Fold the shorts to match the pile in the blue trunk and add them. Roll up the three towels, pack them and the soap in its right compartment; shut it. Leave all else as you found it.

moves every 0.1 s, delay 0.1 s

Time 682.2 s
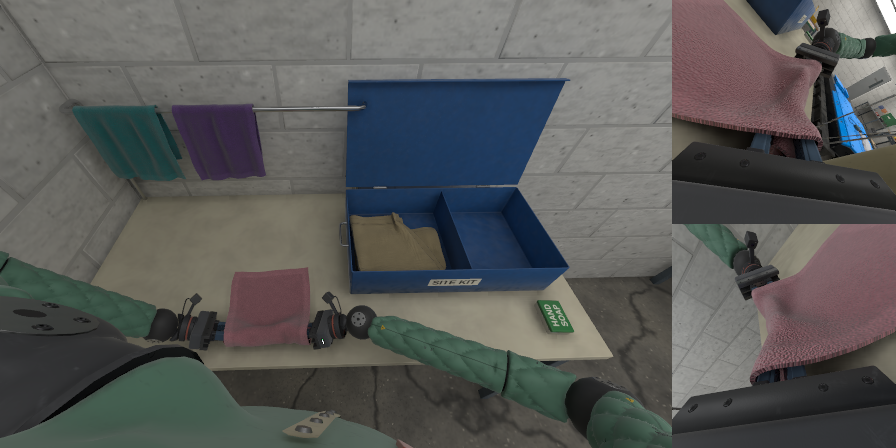C550 R466708323405532497515552584009e625657266 L432709323595533503520449417026e325579308 E520549

L481494498
L481495498
L482495498
L482495498
R501499499 L481494498
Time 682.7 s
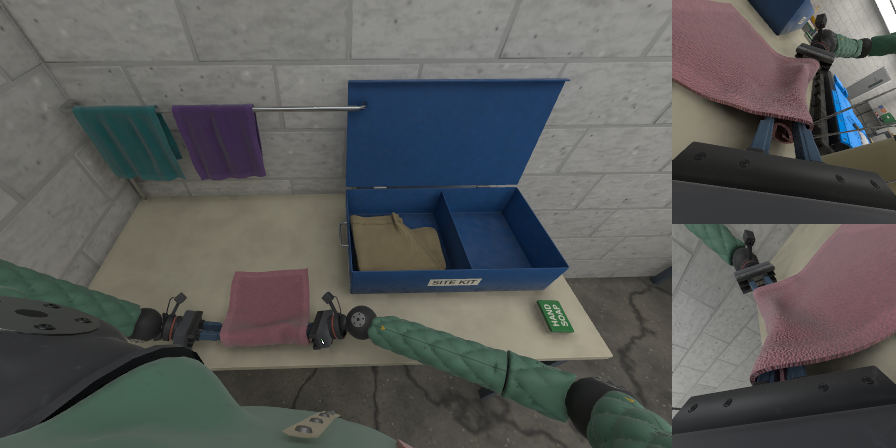C550 R466708323405532497515552584009e625657266 L422707323595533503520449417026e323574305 E520549

L481495498
L485494500500500501500
L499492506500500504500
L514490512500500507500
L522491515500500508500
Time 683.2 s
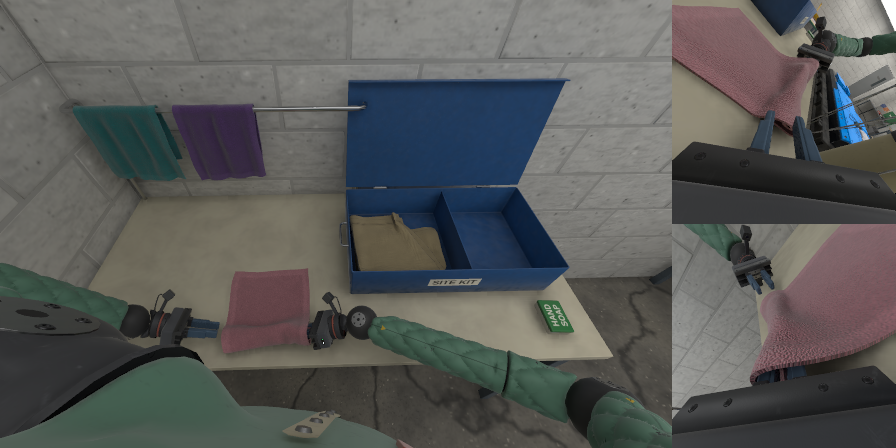C550 R466708323405532497515552584009e625657266 L417704325593536503522449417026e321569303 E520549

L522494513500500508500
L521498511500500506500
L519503508500500503500
L517508505
L516510503500500501500
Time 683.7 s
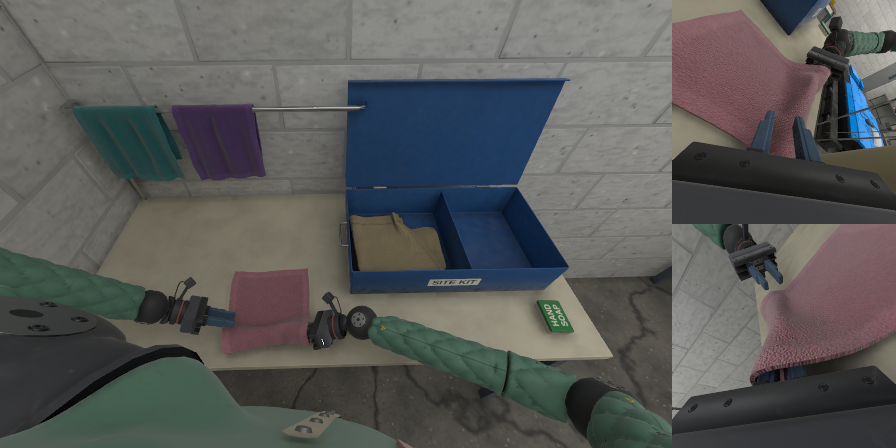C550 R466708323405532497515552584009e625657266 L427704331589545503527451417026e321568304 E520549

L512511501
R501499499500500500505 L508510501
R501500501 L506510500
R501501503501500500518 L503508499
R501501503 L502505498
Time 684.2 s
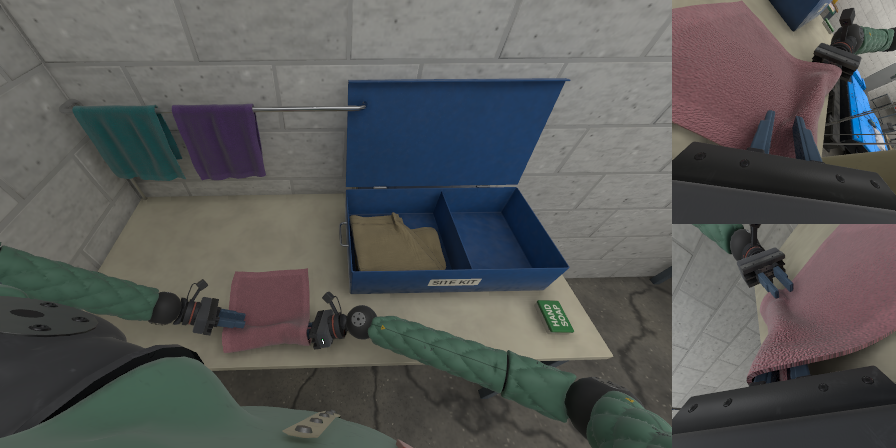C550 R466709323405532497515552584024e625657266 L432710332589546503527452417026e324575307 E520549

R502501503
R509499502
R516496501
R521495500
R522494500
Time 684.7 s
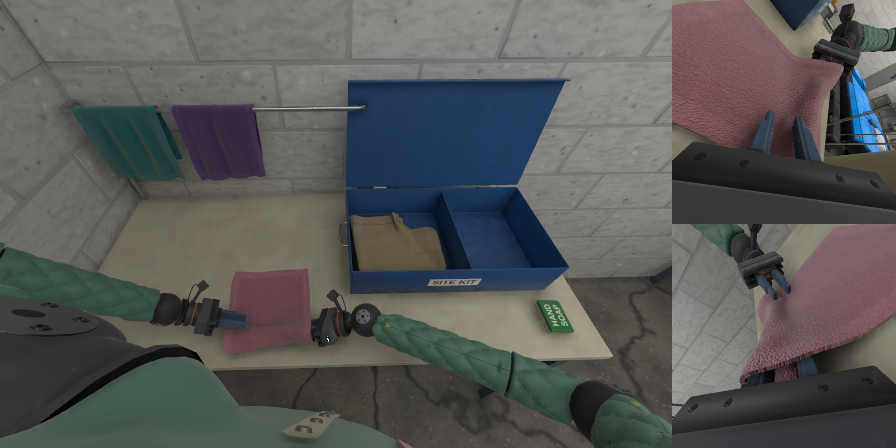C550 R470709325405532497515551584027e626657265 L432711332589545503527452417026e324577308 E520549

R521494499
R521494499
R520495499
R520495500
R520494500
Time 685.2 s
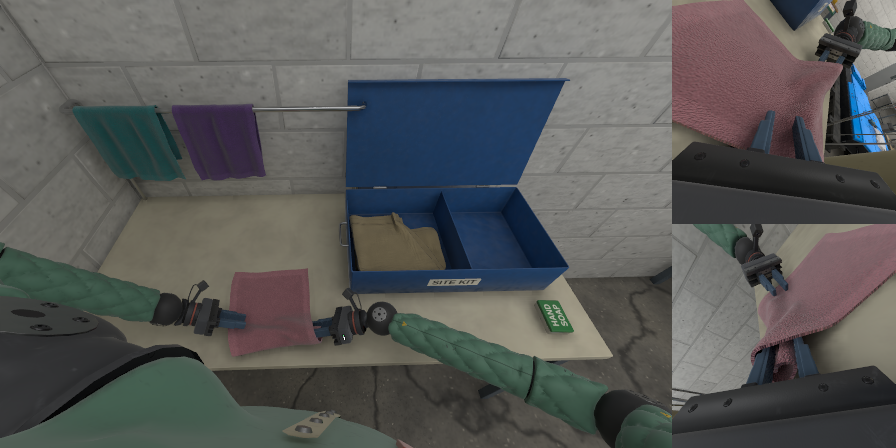C550 R481707325405532498515551584027e634654261 L432711332589545503527452417026e324577308 E520549

R518494500
R513496499
hold
hold
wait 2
R508500499502499498500
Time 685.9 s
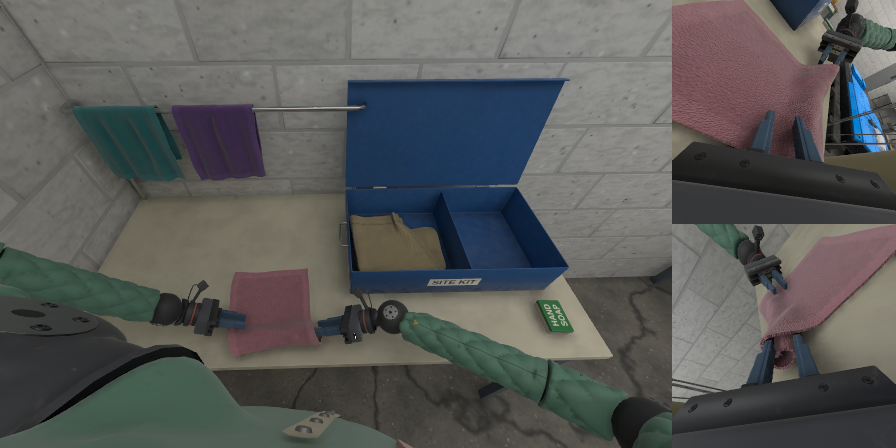C549 R486705325405532497515551584027e638652257 L432711333589545503527452417026e324577308 E520549

R515501499505498497500
R520502500506498497500
R518502499506497497497
R513502498509496497500
R507504496513495497500
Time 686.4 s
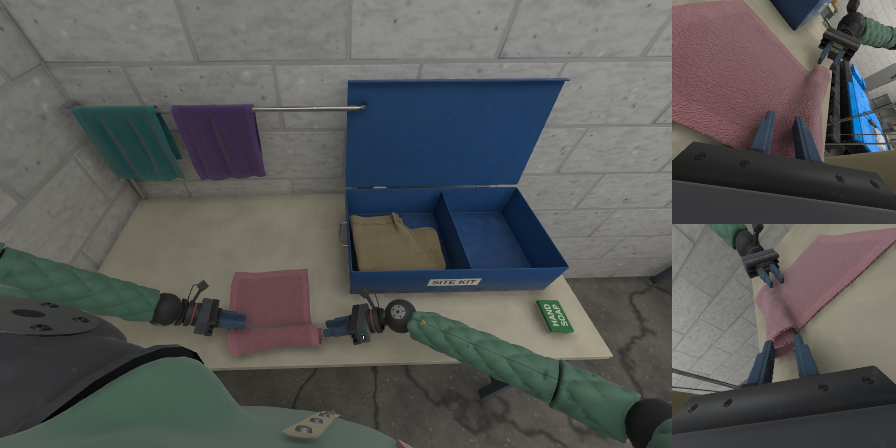C549 R493706325407536497515545588027e642649256 L432711333589545503527452417026e324577308 E520549

R505505495515494498500
R504504496514494498500
R503503497508496499500
R501501498503499500497
hold
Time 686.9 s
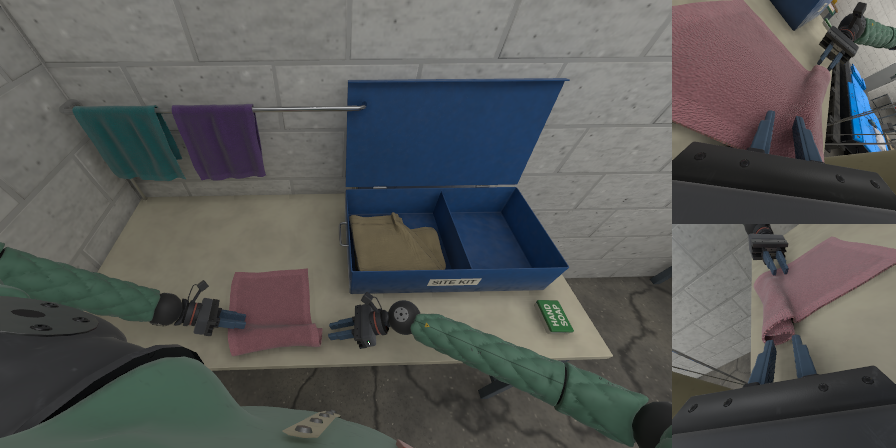C549 R496709324409541497508524597024e643649255 L432711333589545503527452417026e324577308 E520549

R501498499500500500497
hold
R500498499500500500497
hold
R500499499501500500497
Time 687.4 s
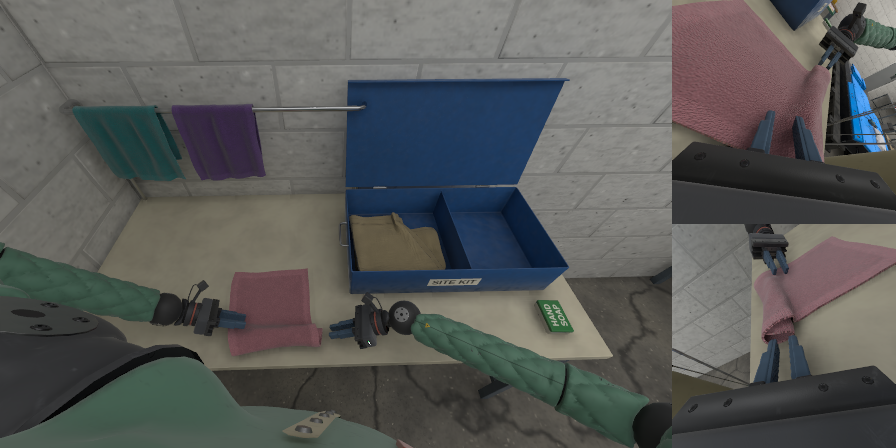C549 R496709324409541497508524597015e643649255 L432711333589545503527452417026e324577308 E520549

hold
R501499499500500500497
R501499498500500500506
R499502497504498500500
R498505496509496500519
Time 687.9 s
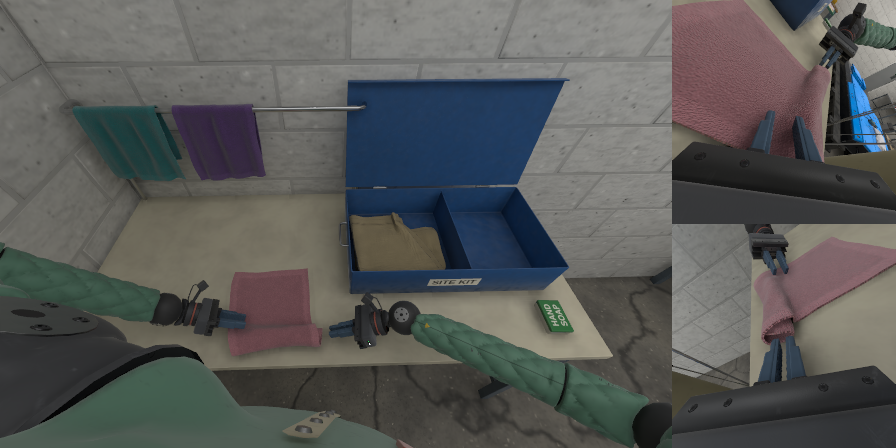C549 R496709324409541497508524597008e643649255 L432711333589545503527452417026e324577308 E520549

R498506495511495501500
R498506495511495501509
R498506496511495500500e494505500
R497505496511496500500e494504501
R494503497507497500500
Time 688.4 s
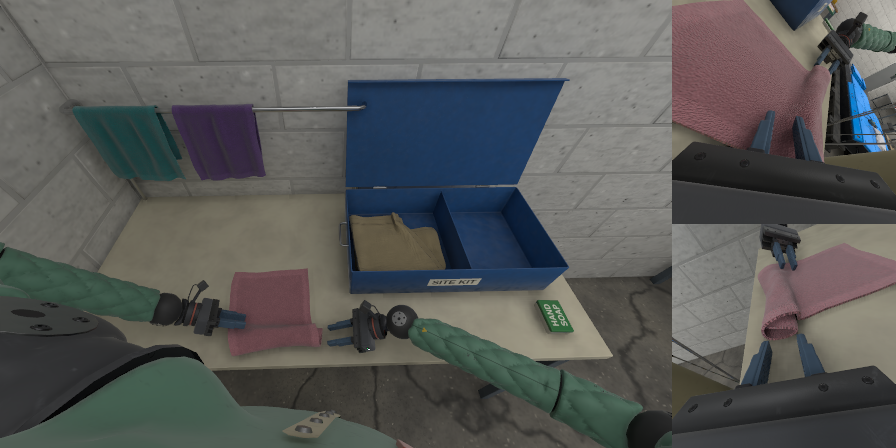C549 R494712322409541497499506600036e641652252 L432711333589545503527452417026e324577308 E520549

R490501497
R487499499
R487499499
R487498499
R488499498
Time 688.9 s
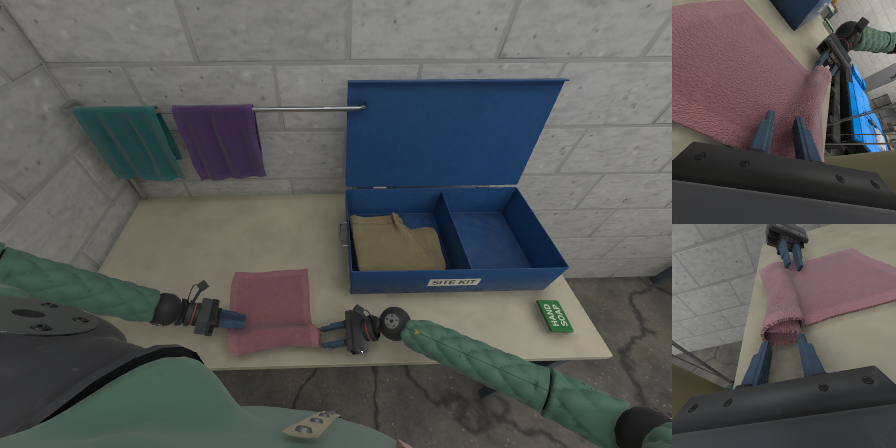C549 R489714322409541497497500600036e638654254 L432711333589545503527452417026e324577308 E520549

R487499498
R489498498
R497495499
R507494499
R513493499
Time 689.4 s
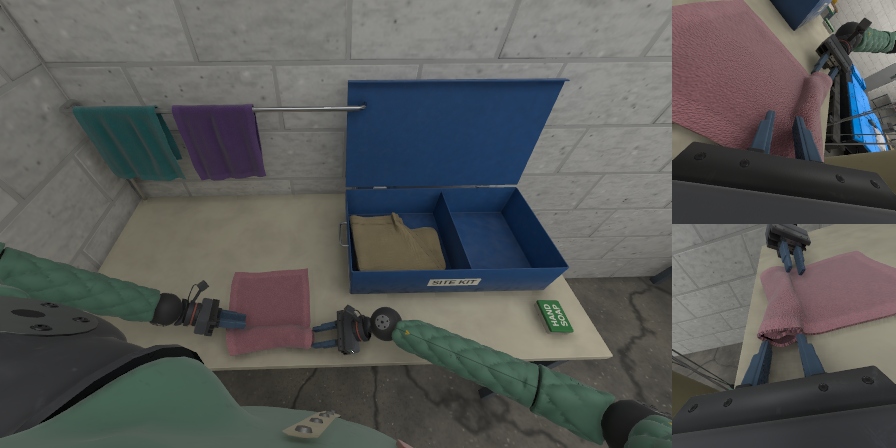C549 R484713322409541497497500600036e635655257 L432711333589545503527452417026e324577308 E520549

R513493499
R508495499
hold
hold
hold
